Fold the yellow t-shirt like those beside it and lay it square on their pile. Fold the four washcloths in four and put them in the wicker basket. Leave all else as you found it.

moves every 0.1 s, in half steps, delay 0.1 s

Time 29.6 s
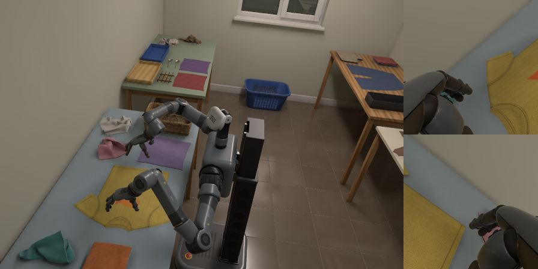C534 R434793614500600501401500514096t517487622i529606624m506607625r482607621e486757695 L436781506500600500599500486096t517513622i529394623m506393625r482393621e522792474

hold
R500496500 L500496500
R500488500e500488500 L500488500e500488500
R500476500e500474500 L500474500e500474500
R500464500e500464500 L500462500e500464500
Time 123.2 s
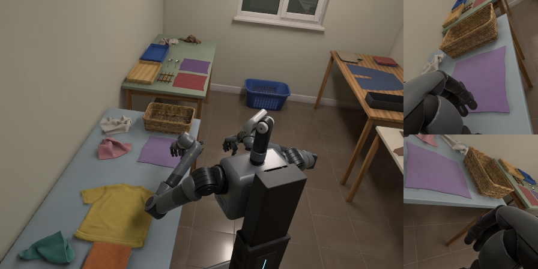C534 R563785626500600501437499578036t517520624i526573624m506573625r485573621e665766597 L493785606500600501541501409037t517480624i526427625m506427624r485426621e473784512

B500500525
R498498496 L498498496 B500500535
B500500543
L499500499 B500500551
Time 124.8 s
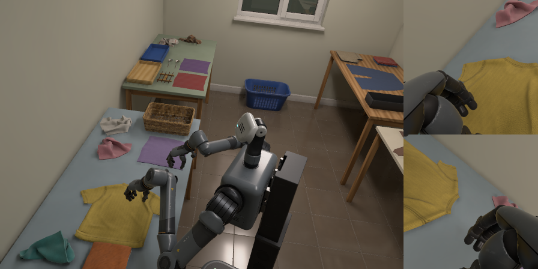C534 R486785581500600500401500513036t517520624i526573624m506573625r485573621e579766630 L449785518500600501593500462037t517480624i526427625m506427624r485426621e500784436

B500500564
B500500557
B500500549
R501500501 B500500540
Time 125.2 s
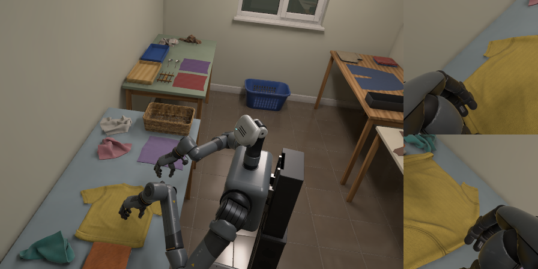C534 R474785563500600500400500496036t517520624i526573624m506573625r485573621e558766628 L449785495500600501598500479037t517480624i526427625m506427624r485426621e513784423

L500500503 B500500531
B500500522
R501500501 B500500512
R503500503 L500498503
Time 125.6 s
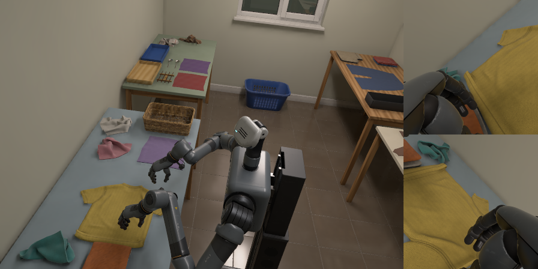C534 R471785555500600500401500489036t517520624i526573624m506573625r485573621e550766626 L450785486500600501599500486037t517480624i526427625m506427624r485426621e520784418

hold
hold
hold
hold
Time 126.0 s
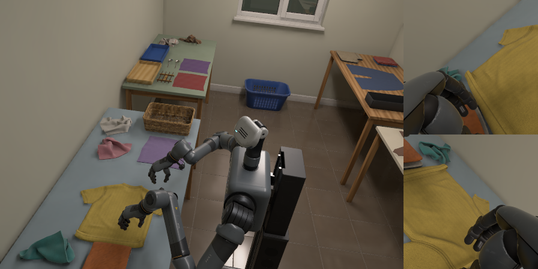C534 R471785556500600500401500489036t517520624i526573624m506573625r485573621e550766626 L450785486500600501599500486037t517480624i526427625m506427624r485426621e519784419

R507510487500504500500t500502500i500499500m500499500r500499500e502552466 L506510503t500497500i500503500m500502500r500502500
R515522476500510500500t500505499e503580448 L513522510t500496500i500502500m500501500r500503500
R522532468500516500500t500501500e503562453 L516532512t501491498i500504499m500502499
R522538465500518500500e499536469 L517538514t500498500i500501500m500501500
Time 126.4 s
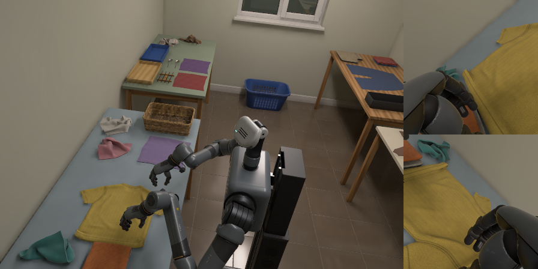C534 R474789552500600500400500496032t517523623i526572624m506572625r485572621e551777619 L453789488500600500599500486030t517475623i526429625m506428624r485429621e521786418

R522548465500520500500 L519546512t500502500
R520554470500520500500 L516554512
R516556474500520500500 L510558510
R511558480500516500500 L507558507
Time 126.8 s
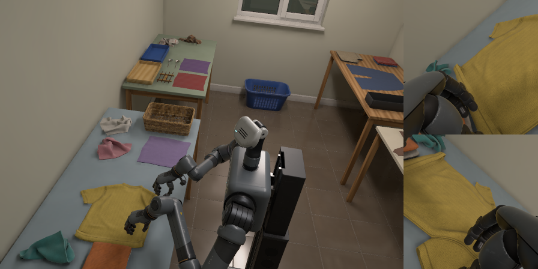C534 R478800545499600500401500511034t517522624i526572624m506572625r485572621e552783613 L456800490500600500599500486031t517477623i526429625m506429624r485429621e527788418

R508558488 L504558504
R505554491500502500500 L503554503
R504548496 L503546503
R503540497 L501538501
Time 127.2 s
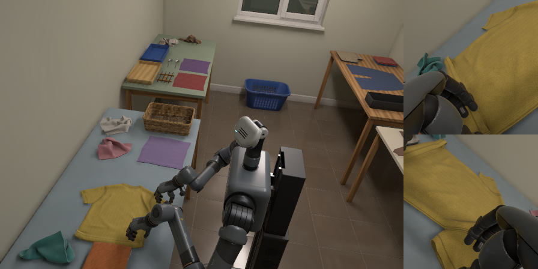C534 R479812543500600500401500515034t517522624i526572624m506572625r485572621e555786612 L456811491500600500599500485031t517477623i526429625m506429624r485429621e532790417

R500522500 L500522500
hold
L500500500
hold
L500500500
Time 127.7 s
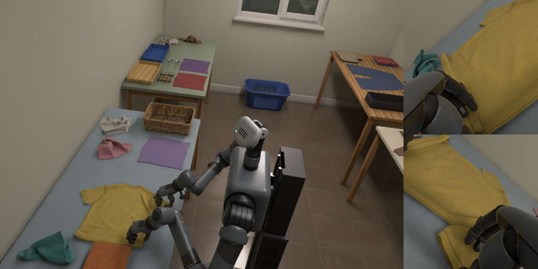C534 R479814543500600500401500514034t517522624i526572624m506572625r485572621e556786612 L456814491500600500599500485031t517477623i526429625m506429624r485429621e533790417

R500504500 L500506500499500499500
R500510500501500499500 L499512501
R500514500 L499514501
R499514501 L499514501
R499514501 L500514500
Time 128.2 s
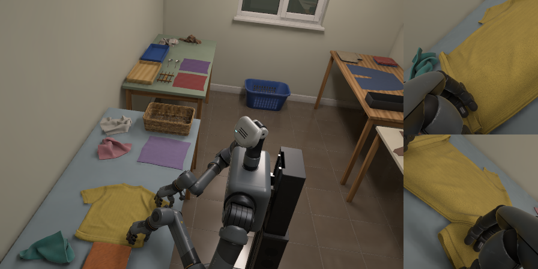C534 R479817543500600500401500514034t517522624i526572624m506572625r485572621e557787611 L456817491500600500599500485031t517477623i526429625m506429624r485429621e534790417

R499512501 L500514500
R500508500 L500512500
R500508500 L500510500
L500508500m500500501
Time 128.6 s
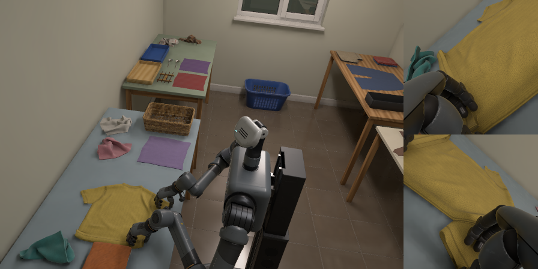C534 R479818543500600500401500514033t517522624i526571624m506572624r485572621e557787611 L456819491500600500599500485031t517477623i526430625m506429624r485429621e534791417

hold
Ri500501501
hold
hold
L500506500i500499500
Lm500499502
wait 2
Rt500506500i500495500m500496500r500495500 Lt500496500i500505500m500505500r500505500
R497508500 L497506500
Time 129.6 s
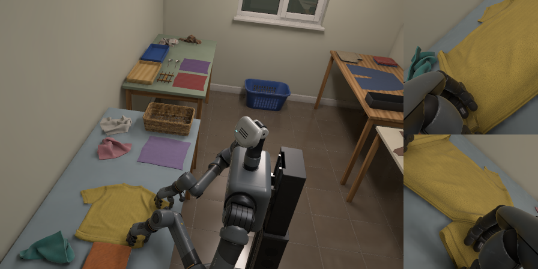C534 R479818543499600500401499514033t517522624i526571625m506571624r485572621e557787611 L456819491499600500599501485031t517477623i526429625m506430625r485429621e534791417

R496508502t500506500i499494500m500495500r500494500 L496506502i500505500m500505500r500505500
R496506502t500505500i499494500m500495500r500494500 L496506502t500497500i500505500m500504500r500505500
R496506502t500505500i499495500m500496500r500494500 L496506502t500497500i500505500m500504500r500505500
R494508503t500505500i499494500m500495500r501494500 L494506500i500505500m500504501r500505500
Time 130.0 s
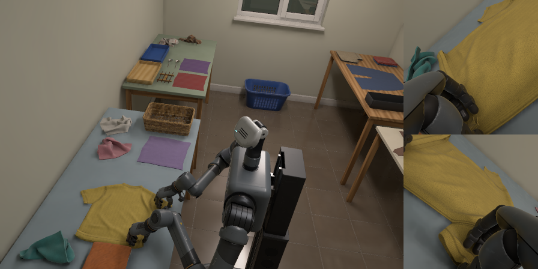C534 R478818543499600500401499514019t517529624i525564625m506565624r486564621e557787611 L455819491499600500599500485020t517473623i525436625m506437624r486437621e533791418

R494506503t500506500i499494500m500495500r501494500 L494506500t500496500i500505500m500503501r500505500
R496506502t500506500i499495500m500496500r501494500 L494506500t500496500i500505500m500504501r500505500
R496506502t500506500i499494500m500495500r501494500 L494508500i499505500m500504501r500505500
R496506502t500506499i499494499m500495500r501494500 L494508500t500496500i499506500m500504501r500505500
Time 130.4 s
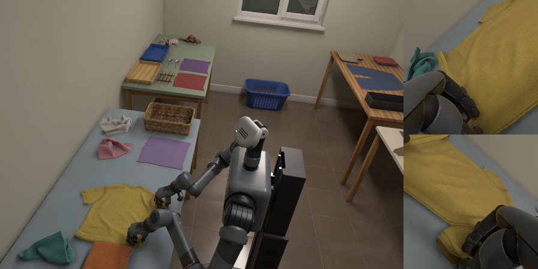C534 R476818543499600500401499514006t517536624i524557625m506559624r487556621e556787611 L454819492499600500599500485010t517469623i524443625m506443624r487443621e532791418

R496506502t500506499i499494499m500495500r501494499 L496506502t500496500i499506500m500504501r500505500
R494508503t500507499i499494499m500495500r501494499 L496506502t500495500i499506499m500504500r500506500
R496506502m500495500 L497508500t500495500i499506499m500504500r501506500
Rt501502499m500495500r500498500 Lt500494500m500504501
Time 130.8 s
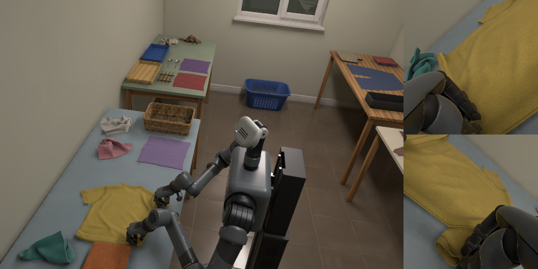C534 R475818544500600500401500514000t516538625i524552625m506554625r487549621e555787611 L452819492500600500599500485001t517466624i524449625m506449624r487449621e532791419

R499508501i500500499m500494500 Lt500498500m500504501
Rt501511497i500496499m500498499 Lt501486496i499507498m500502499
Rt503523492i499490496m500496497 Lt502474490i499514494m500505496
Rt504533486i499484493m500494495 Lt504465484i498519491m500508495
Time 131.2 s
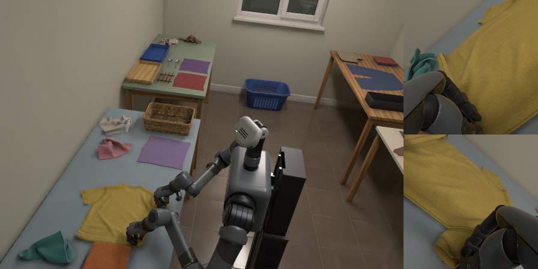C534 R475818544500600500401500514000t516537625i524551625m506551625r487548621e555787611 L452819492500600500599500485000t517466625i524451625m506451624r487452621e532791419

Rt505535484i499483492m500492495 Lt504466485
hold
hold
hold
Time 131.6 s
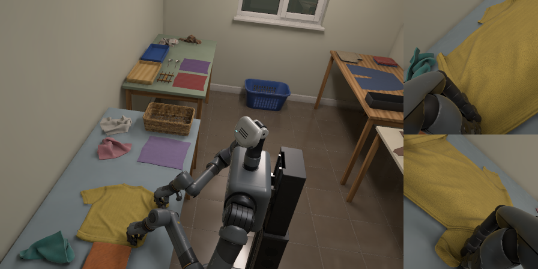C534 R475818544500600500401500514000t516540624i524551625m506553625r487548621e555787611 L452819492500600500599500485000t516463624i524451624m506451624r487452621e532791419

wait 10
R500498500 L500500497
R500488500 L503492497
R497476500499500499500 L504484496
R497466500 L504478496
R497462500 L503474497500498500500
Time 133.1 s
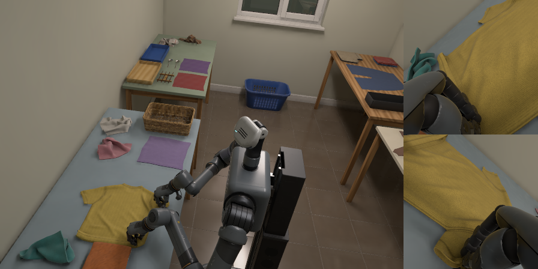C534 R475815544501600500401501514000t515542624i524551625m506554625r487548621e554786611 L453816491500600500599500485000t516463624i524451625m506450624r487452621e531790418

R493464502 L500474497
R484464502 L498476496
R479466502 L498478496
R476470502 L496478496
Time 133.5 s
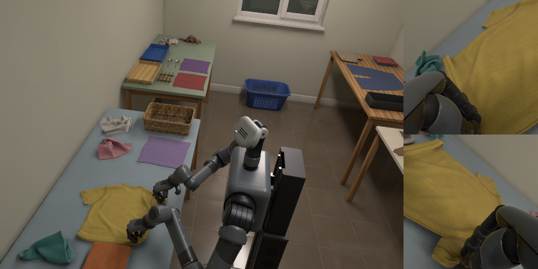C534 R473807544501600500401501514000t515542624i524551625m506554625r487548621e550786610 L453811490500600500599500486000t516463624i524451625m506450624r487453621e530790418

R475474504 L494482497
R476478505 L494486497
R480482503 L496490499
R489490503 L499494499
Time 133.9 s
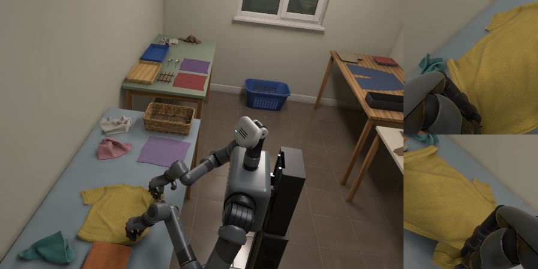C534 R467801545501600500401501514000t515542624i524551625m506554625r487548621e545785609 L452807490500600500599500486000t516463624i524451625m506450624r487453621e528789418

hold
R500500500 L500500500
hold
hold
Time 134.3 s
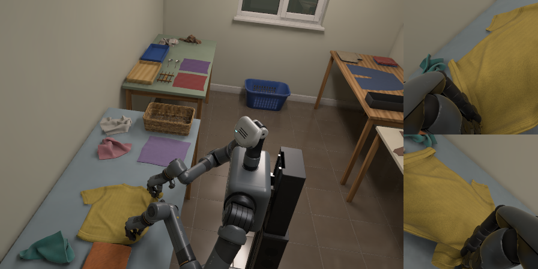C534 R467801545501600500401501514000t515544623i524549624m506555626r487548621e544784609 L452807490500600500599500486000t516463624i524451625m506450624r487453621e528789419

Rt506528486
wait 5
R490492502e487492502 L497496500500500497500
R482486502500500497500 L492492500
R473482505498500496500 L487488502498502496500
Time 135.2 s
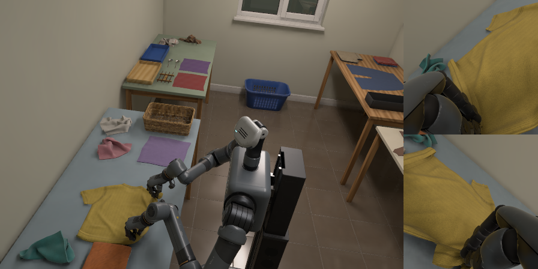C534 R465800545501600500401501514000t514545623i524549624m506556626r487548621e542783609 L451806490501600500599499486000t516463624i524451625m506450624r487453621e527789419

R468480505500500494500 L484488502500502494500
R463480507500500494500 L483490503500500494500
R460482504500500494500 L480490503500500494500
R456488505498500493500 L477492501498502493500
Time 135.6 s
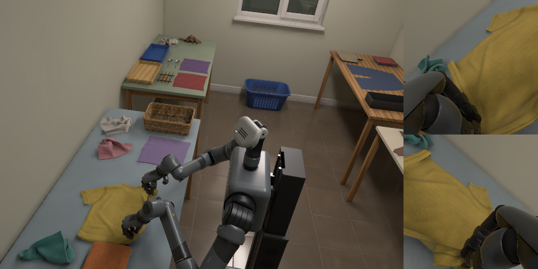C534 R458796546505600499401505514000t514545623i524549624m506556626r487548621e535781606 L448804490505600499599495486000t516463624i524451625m506450624r487453621e522788421

R453492506498500493500 L476496502498502493500
R451500508497500492500 L475500504500500492500
R448506509498502490500 L472502504500500489500
R447512510498500490500 L468504502497500489500
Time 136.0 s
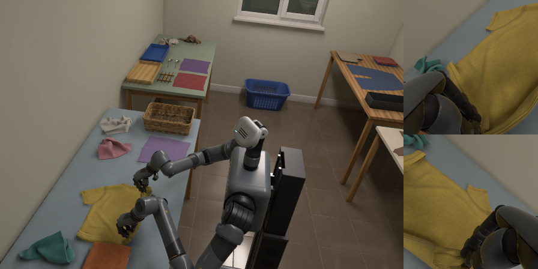C534 R448795548512599498402512514000t514545623i524549624m506556626r487548621e528778603 L443804491511599499598488485000t516463624i524451625m506450624r487453621e516786425

R447516510498500490500 L468508502497500489500
R451520508497500489500 L469510504500500489500
R456522505498500490500 L472510504500500489500
R462526505498500490500 L473510502498500490500
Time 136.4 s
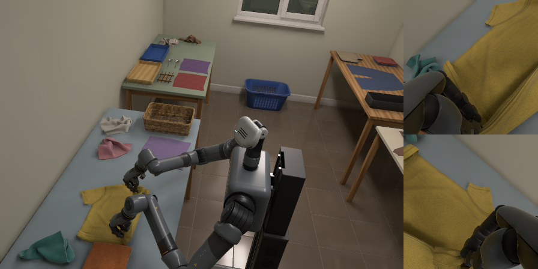C534 R437799549521598497403521514000t514545623i524549624m506556626r487548621e521775598 L436805491520598497597479486000t516463624i524451625m506450624r487453621e510784429

R468528505498500490500 L475512504498500490500
R470530505498500493500 L477514503498500490500
R475528504498500493500 L480514503498500493500
R480524503500500494500 L486512503500500494500
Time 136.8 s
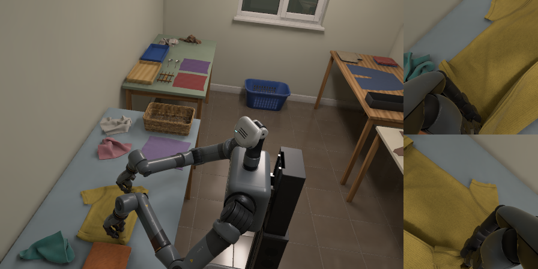C534 R430805550528596496405528514000t514545623i524549624m506556626r487548621e516773594 L431808492528596496595472486000t516463624i524451625m506450624r487453621e505782433

R486520503498500496500 L489510503498500496500
R493512502 L493506502
L497502500
hold
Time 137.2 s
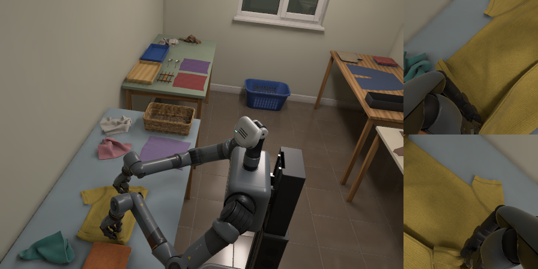C534 R428809551531595495406531513000t514545623i524549624m506556626r487548621e515772593 L429810492531595495594469486000t516463624i524451625m506450624r487453621e504781434

hold
hold
R496504502500502497500 L497502500500500497500
R489510503500502494500 L494504500500500494500
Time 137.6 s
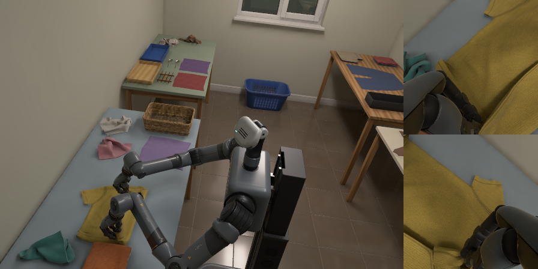C534 R428809551531595495406531514000t514545623i524549624m506556626r487548621e515772592 L429810492531595495594469486000t516463624i524451625m506450624r487453621e504781435

R482514502500500492500 L493506502500500492500
R479516502498500490500 L492508500498500490500
R479516502498500490500 L492510500498500490500
R480516503500500492500 L490508502498502490500
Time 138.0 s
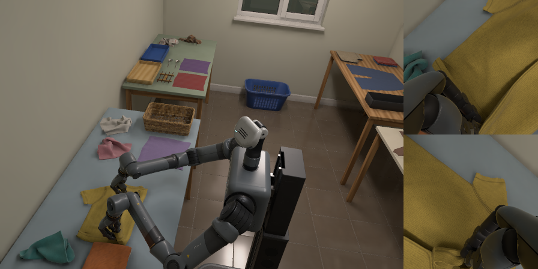C534 R424812551537593495408537514000t514545623i524549624m506556626r487548621e511769588 L428811492537593495592463487000t516463624i524451625m506450624r487453621e501780437

R485514505498500493500 L493506502500500492500
R489510503498500496500 L494506500500500494500
R494504500500500497500 L497504500500500497500
R497500500
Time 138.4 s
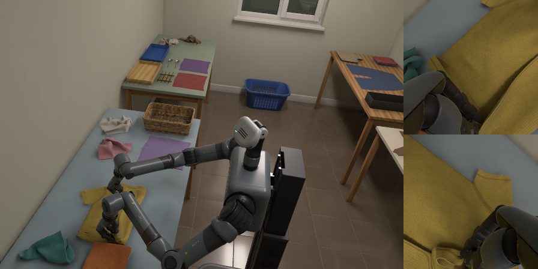C534 R421815552542591494410542513000t514545623i524549624m506556626r487548621e508767585 L426813492542591494590458487000t516463624i524451625m506450624r487453621e499778439

hold
L500498500
hold
hold
hold
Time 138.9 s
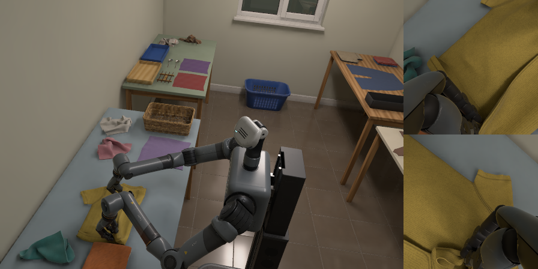C534 R421814552542591494410542513000t514545623i524549624m506556626r487548621e508767585 L426813492542591494590458487000t516463624i524451625m506450624r487453621e499778439

L500500497
hold
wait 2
R497500500t506523489i499488494m500490495r500502501 L499500501t504473488i499515493m500506497r500498500
R494500500t504504497i500502499m500500497r499511501 L496500502t503489495i500498500m500495499r499493500
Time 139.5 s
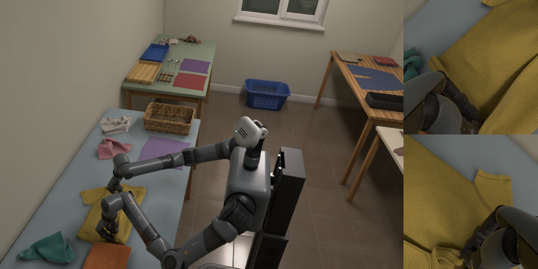C534 R421815552542591494410542514000t514545623i524549624m506556626r487548621e508767584 L426813492542591494590458487000t516463624i524451625m506450624r487452621e499778439

R492498500t503486501i501516501m500512499r498523502 L493498504t501509499i502483501m500486500r498483501
R489496500t502480501i502518501m500511498r499516500 L490496505499500501500t501516500i502484499m500483500r498482500
R486494500499500501500t502477502i501514501m500514500r499508499 L490494505t501520501i502481499m500486500
R486492500499500504500t500487500i501509500m500508500r499506499 L490494502500500503500t500511501i501490500m500490501r499492499
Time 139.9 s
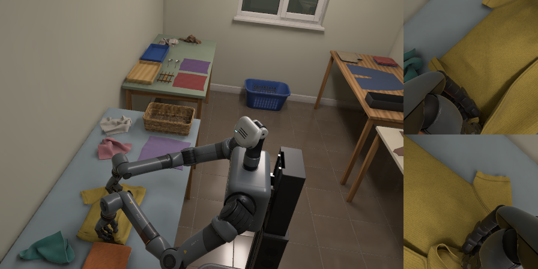C534 R419814552542591494410542514018t517531623i525565625m506566624r486567622e506765583 L424812493542591494590458487020t517472623i525436625m506435624r486435621e498777440

R487488502500500506500t500494500m500504500 L492490503500500506500t500503500r499494500
R489486503502500507500 L492486503502500507500
R490484502502500507500 L493484502502500507500
R492482500500500506500 L494484500500500506500
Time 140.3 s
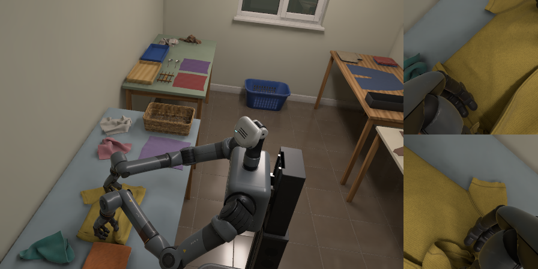C534 R416812552538592494409538514034t517521624i526571625m506572624r485572621e506764583 L422810493538592494591461486034t517479623i526428625m506428625r485428621e497777440

R493482502500500506500 L494484500500500506500
R496484502502500504500 L496484502500500506500
R497488500 L499486501
R497490500500500503500 L500490500
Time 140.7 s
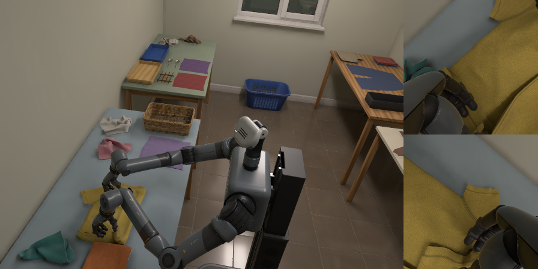C534 R415808552535594495407535514034t517521624i526571625m506572624r485572621e505763584 L421807494534594494593465486034t517478623i526428625m506428625r485428621e497776440

R500496500e500496508
hold
L500500500501500501500
hold
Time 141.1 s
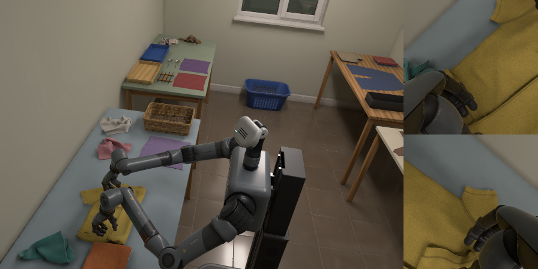C534 R414807553534594495407534514034t517521624i526571625m506572624r485572621e506763585 L421806494534594494593465486034t517478623i526428625m506428625r485428621e497776440

hold
hold
hold
R494492500500496506500 L499494501500500506500
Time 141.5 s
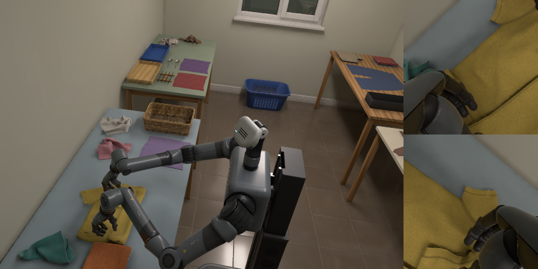C534 R414807552534594495407534514034t517521624i526571625m506572624r485572621e506763585 L421806493534594495593466486034t517478623i526428625m506428625r485428621e497776440

R486484500500490511500 L497486500500500511500
R480478501500486517500 L496480502502500516500
R476474499501486520500 L494478503503500520500e508502480
R473472499501484523500 L493474504503500523500
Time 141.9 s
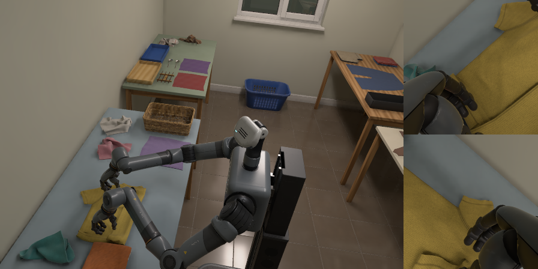C534 R410803552523597497403524505034t517521624i526571625m506572624r485572621e506762587 L419802494523597496596477486034t517478623i526428625m506428625r485428621e499777437

R472470501501482523500 L493472504503500523500
R473472502501482523500 L493474504505498521500
R475472504501484523500 L493476502505498521500
R479478502501488520500 L494480500502500518500
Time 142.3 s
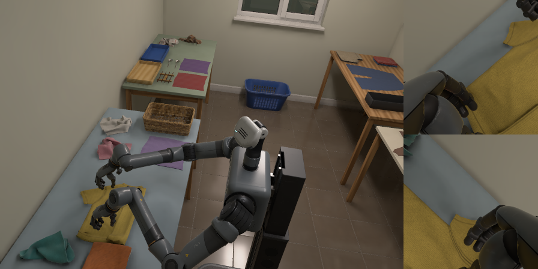C534 R403797553507600500401507493034t517521624i526571625m506572624r485572621e507762590 L417797495507600499599493486034t517478623i526428625m506428625r485428621e501778434

R483482500500490514500 L496484502500500514500
R490492499500494508500
L500498500501500501500
hold
